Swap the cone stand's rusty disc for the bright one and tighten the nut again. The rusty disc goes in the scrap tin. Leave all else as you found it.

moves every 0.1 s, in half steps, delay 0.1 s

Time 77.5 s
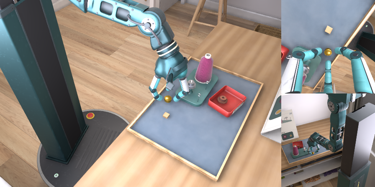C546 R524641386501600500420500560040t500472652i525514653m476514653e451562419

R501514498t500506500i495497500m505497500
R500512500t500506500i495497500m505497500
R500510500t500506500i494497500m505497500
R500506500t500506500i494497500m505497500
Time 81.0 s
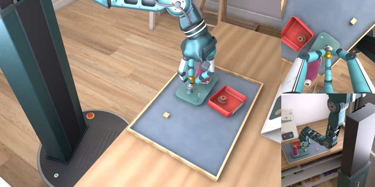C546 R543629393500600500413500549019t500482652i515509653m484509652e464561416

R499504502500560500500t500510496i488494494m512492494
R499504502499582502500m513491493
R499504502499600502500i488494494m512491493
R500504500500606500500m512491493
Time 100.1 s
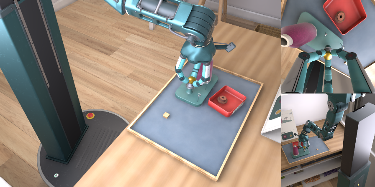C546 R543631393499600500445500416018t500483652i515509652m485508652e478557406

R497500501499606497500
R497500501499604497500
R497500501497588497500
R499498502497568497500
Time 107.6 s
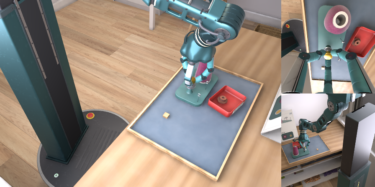C546 R543631393499600500543500410018t500483652i515509652m485509652e496548401

R496500499499606497500
R496500499499606497500
R496500499499606497500
R496500499499608497500
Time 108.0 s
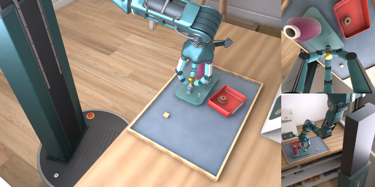C546 R543631393499600500466500406018t500483652i515509652m485509652e482555404

R496500500499608497500
R496500500499606497500
R496500500499604497500
R497498501499590497500
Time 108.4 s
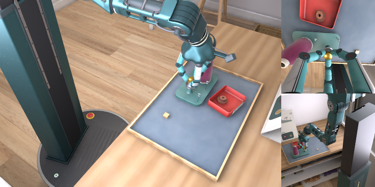C546 R543631393499600501409500459018t500483653i515508652m485509652e469560411

R497498501498570499500
R499498502498542499500
hold
hold
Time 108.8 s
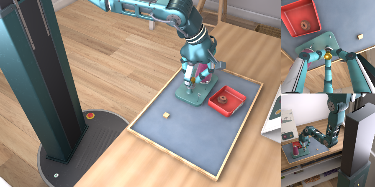C546 R543631393499600501400499502018t500483652i515508652m485509652e464561414

hold
R497498501t500506498i494497498m507496497
R497498501498496499500t500501500i499500500m501500500
R497498501498488499500t500499500i501500500m499500500
R497500501499478497500t500499500i501501500m499501500
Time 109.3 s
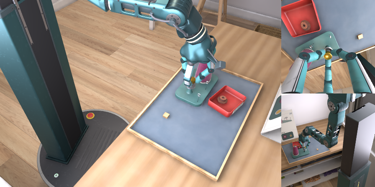C546 R542631393500600500400500500020t500482653i515509652m484509653e464561414

R500500500501460498500t500499499i502501499m498501499
R500500500500440500500t500498499m498501499
R500500500500418500500t500494499i505503500m495503500
R501500498500402500500
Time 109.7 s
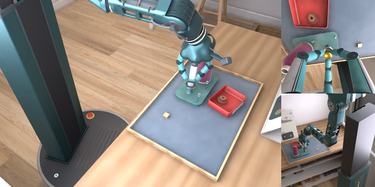C546 R542631393500600500407500464025t500479653i518510652m482510652e466561413

R501498496500396500500t500497500
R503498499500394500500
R503500499500392500500
R501500498500394500500
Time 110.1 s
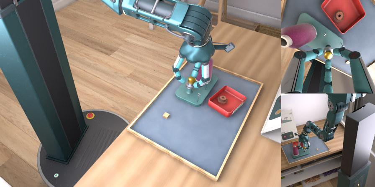C546 R542631393500600500459500409034t500474652i522512652m478513652e476558406

R500498500502394501500
R500498500501394503500
R503500499499394502500
R502500501500394500500
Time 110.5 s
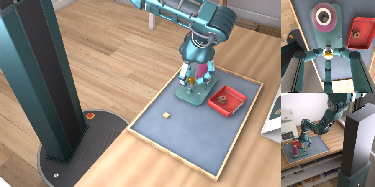C546 R542631393500600500538500407034t500475652i522512652m478513652e490551401

R500498500500394500500
R500498500497394501500
R502500501497394501500
R501500503500394500500
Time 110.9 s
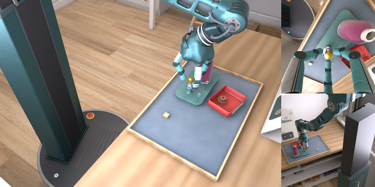C546 R542631393500600500593500463034t500475652i522512652m478513652e501544403

R499500502500394500500
R499500502498394499500
R500500500498394499500
R500500500498394499500
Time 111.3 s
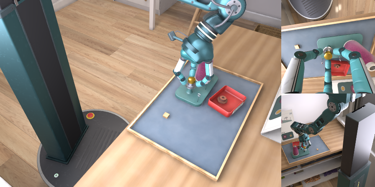C546 R543631393500600500591500541034t500475652i522512652m478513652e499547410

R499500502500394500500
R499500502500394500500
R500500500498394499500
R498500499498394499500
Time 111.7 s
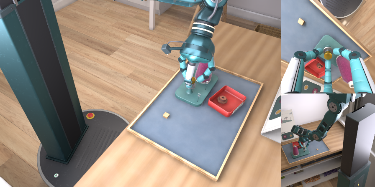C546 R543631393500600500534500594034t500475652i522512652m478513652e487554415

R497502501501394498500
R497502501501394498500
R500500500501396498500
R500500500501400498500
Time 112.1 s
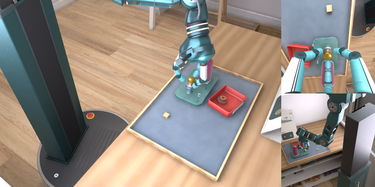C546 R542631393499600500455500589034t500475652i522512652m478513652e472560416

R500500500501414498500
R500500500501430498500
R501500498501458498500
hold
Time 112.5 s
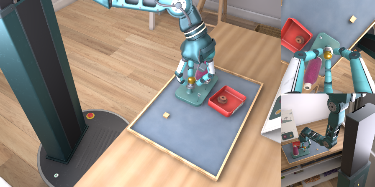C546 R542631393500600500413500549034t500475652i522512652m478513652e464561416

hold
hold
Rt500505500i496498500m504498500
R499500502500502500500
Rt500505500i496498500m504498500
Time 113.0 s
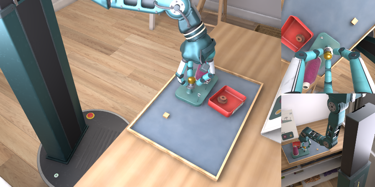C546 R542631393500600500412500547029t500477652i520512652m480512652e463562416

R500500500500504500500t500505500i496498500m504498500
R501500498500514500500t500505500i496498500m504498500
R500500500500526500500t500499500i496498500m504498500
R497502501500546500500t500501500i499500500m501499500
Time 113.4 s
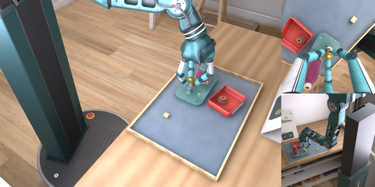C546 R543631393500600500416500554021t500481653i516509653m483510653e464561416

R497502501500566500500t500506497i495497497m505497497
R500500500499586502500t500511496i491495495m509495495
R500500500499598502500t500513494i489493493m512493493
R500500500500604500500t500512495i490494495
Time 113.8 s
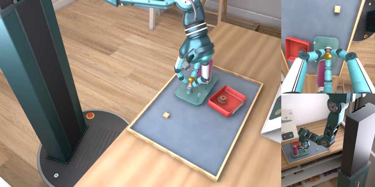C546 R542631393500600500456500590018t500482653i514508652m484509652e469561416

R500498500500606500500i490494495m512493494
R500498500500606500500
R500498500499606502500
R500498500501604503500
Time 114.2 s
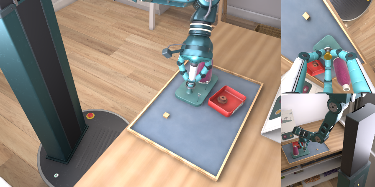C546 R542631393501600500534500594018t500483652i514508652m484509652e482557416

R501498498502604501500
R501498498500604500500
R501498498500604500500
R501498498502606501500
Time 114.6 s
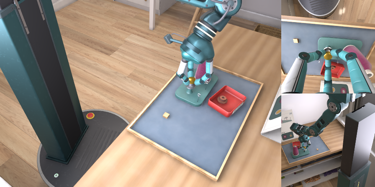C546 R542631393500600499590500543018t500483652i514508652m485509652e497549412

R501498498502606501500
R499500497500604500500
R499500497500604500500
R499498497501606498500
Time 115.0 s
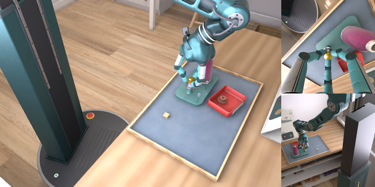C546 R543631393499600499594500465018t500483652i515508652m485509652e503544405

R499500497501606498500
R498500499501606498500i489493494m511492494
R498500499501606498500t500510495i489493494m511492494
R498500499499606497500i489493494m511492494
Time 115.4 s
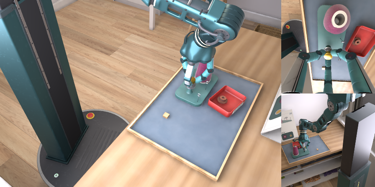C546 R543631393499600500541500409018t500483652i515508652m485509652e496548401

R498500499499606497500i489493494m511492494
R498500499499606497500i490493494m510492494
R498500499499606497500i490493494m510492494
R498500499499606497500i490493494m510492494
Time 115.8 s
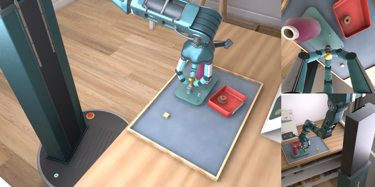C546 R543632393498600500463500407018t500482652i515508652m485509652e482556404

R498500499499606497500i490493494m510492494
R497500501499606497500i490493495m510492494
R497500501497604497500i490493495m510492494
R497498501497588497500i490493495m510492494
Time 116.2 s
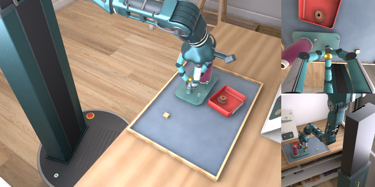C546 R543632393499600501408499461018t500482652i514508652m485509652e469560411

R497498501497568497500i490493494m510492494
R500498500499538497500i490493494m510492494
R500498500498514499500i490493494m510492494
Ri490492494m510492494
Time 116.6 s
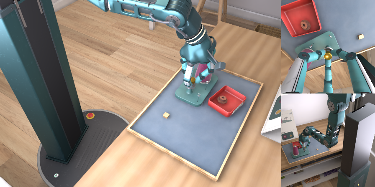C546 R542632393500600501400500502018t500482652i514508652m485509652e464561414

Ri491493495m510492494
Rt500508497i493494496m508494496
R499498502498498499500t500503499i498498499m503498499
R499498502498496499500t500499500i501500500m499500500
R500500500500488500500t500499500m499501500
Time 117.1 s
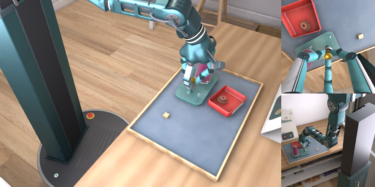C546 R542632393500600500400500502019t500482653i515509652m485509652e463561415

R500500500500478500500t500498500i501501500m498501500
R498500499500460500500t500498500i502501500m498501500
R500500500500442500500t500495500i505503500m495503500
R501500498500420500500
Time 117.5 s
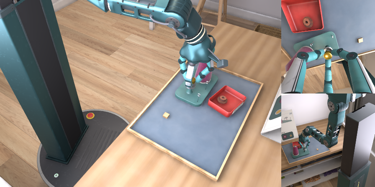C546 R542632393500600500401500484024t500479653i517510652m483510652e464561414

R501500498502400501500
R501498498502392501500
R503498499500390500500
R503500499500390500500
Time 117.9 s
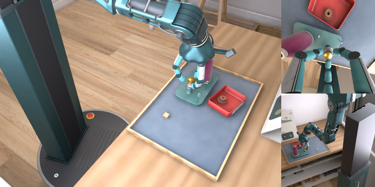C546 R542632393500600500435500424033t500475653i521512652m479512652e473559408

R501500498502392501500
R500498500501392503500i501500500
R500498500499392502500
R500500500499390502500
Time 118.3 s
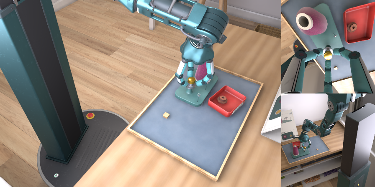C546 R542632393500600500511500401033t500475653i521512652m478512652e488553402

R500500500499390502500
R502498501499392502500
R500498500499392502500
R500498500500390500500
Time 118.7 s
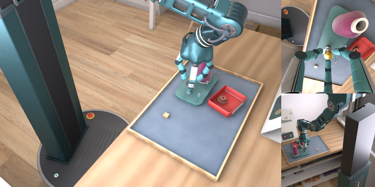C546 R542632393500600500581500441034t500475653i522513652m478512652e501545402

R499500502500390500500
R499500502498392499500
R499500502498392499500
R502500501498392499500
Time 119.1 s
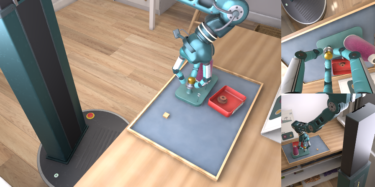C546 R542631393500600500598500520034t500475653i522513652m478512652e501546408

R500500500498392499500
R499500502500392500500
R499500502500390500500
R498500499498390499500
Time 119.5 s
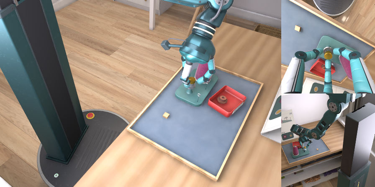C546 R543631393500600500553500585034t500475653i522513652m478512652e489553415

R497500501499392497500
R499500502501392498500
R500500500501394498500
R500502500501410498500
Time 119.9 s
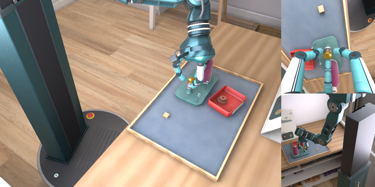C546 R542631393499600500473500596034t500475653i522513652m478512652e474559417

R500502500501432498500
R501500498501462498500
R501500498501486498500
R501500503501498498500
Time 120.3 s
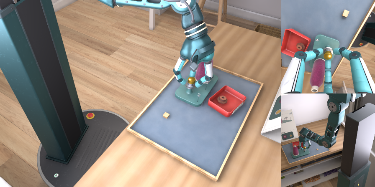C546 R542631393500600500429500570034t500475653i522513652m478512652e466561416

R499500502
Rt500504500i498499500m502499500
Rt500506500i496498500m504498500
R500500500500502500500t500506499m504498500
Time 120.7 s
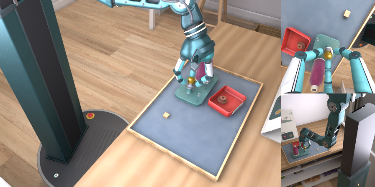C546 R542631393501600500428501569032t500476653i522513652m479512652e465561416

Rt500506500i496498500m504498500
R500500500500504500500t500506500i496498500m504497500
R500500500500514500500t500500499i496498500m504497500
R499500502500526500500t500499499i496498500m500500499
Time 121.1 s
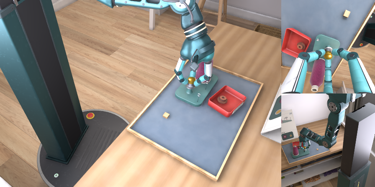C546 R543631393501600500429501571022t500482653i517510652m483510653e466561416

R497500501500546500500t500506498i497498499m504498498
R500500500500566500500t500511497i493496496m508495496
R502500501502584501500t500514494i489493493m514492493
R502500501502598501500t500514494i488493493m515491492
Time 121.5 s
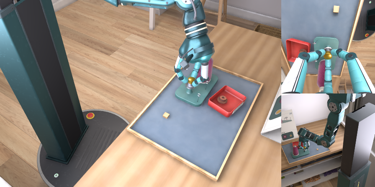C546 R542631393501600500457501590019t500482653i515509652m484510652e470560417

R501500503499604502500
R501498503499606502500
R502498501500606500500
R502498501502606501500
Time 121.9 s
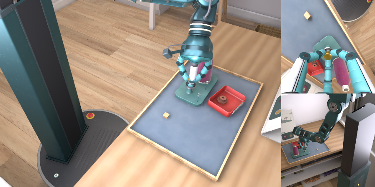C546 R542631393501600499531500595017t500484653i514508652m484509652e484556416

R502498501502606501500
R503498499502606501500
R503498499502604501500
R503498499502606501500
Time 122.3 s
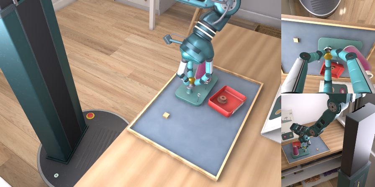C546 R542632393500600499590500544017t500484653i514508652m484509652e498548411

R501498498503606499500
R501498498503606499500
R501498498503606499500
R501500498501606498500
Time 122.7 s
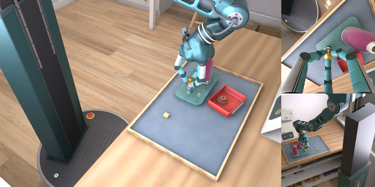C546 R542631393499600499595500467017t500484653i515509652m484509652e503544404

R501500498501606498500
R499498497501606498500
R499500497501606498500m514491492
R499500497501606498500t500512495m513491493
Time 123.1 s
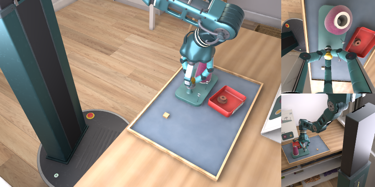C546 R542631393499600499543500410017t500484653i515509652m484509652e494549401

R499500497501608498500i487493493m513491493
R497500497499608497500m513491493
R497500497499608497500m513491492
R496500499499604497500m513491493
